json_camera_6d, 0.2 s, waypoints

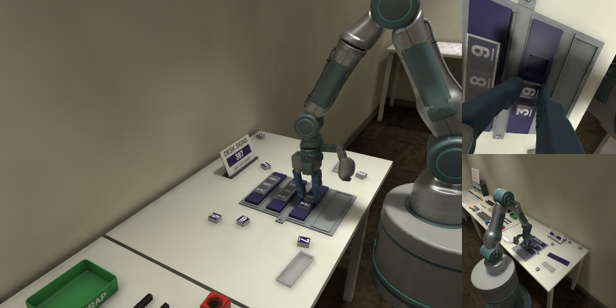R 266 138 1187, 15 92 36, 83 9 -56, 30. Base. Camera 678, -1 -90 -44
{"arm": {"position": [0.266, 0.138, 1.187], "rotation": [0.543, -0.380, 0.748, 0.826, 0.086, -0.556], "gripper": 0.030}, "base": [0.000, 0.000, 0.000]}

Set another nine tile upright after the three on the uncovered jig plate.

{"arm": {"position": [0.266, 0.139, 1.186], "rotation": [0.544, -0.373, 0.752, 0.826, 0.081, -0.557], "gripper": 0.040}, "base": [0.000, 0.000, 0.000]}
